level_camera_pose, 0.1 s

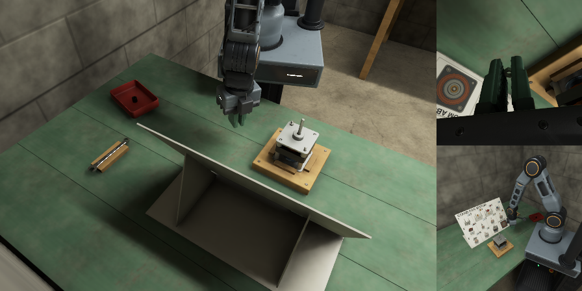R 55 562 599, 0 100 -1, 92 1 39, 9. Base. Camera 1465, 1 74 67, 100 -1 0
R514641400500600499592501539009 B500500500

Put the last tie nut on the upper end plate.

R520636397500600499568501573000
